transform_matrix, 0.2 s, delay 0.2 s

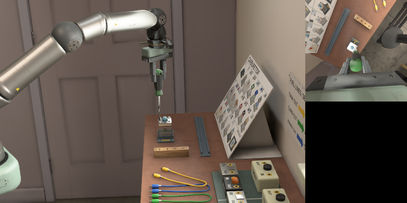R 710 -55 256, -1 0 -100, -100 -3 1, 32. Base. Camera -308 -1557 845, 51 78 -35, 82 -56 -5
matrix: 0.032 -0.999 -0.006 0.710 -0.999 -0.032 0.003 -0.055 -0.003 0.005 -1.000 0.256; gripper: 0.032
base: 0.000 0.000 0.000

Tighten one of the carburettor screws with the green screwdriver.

matrix: 0.779 -0.627 0.000 0.711 -0.627 -0.779 -0.002 -0.053 0.001 0.002 -1.000 0.253; gripper: 0.026
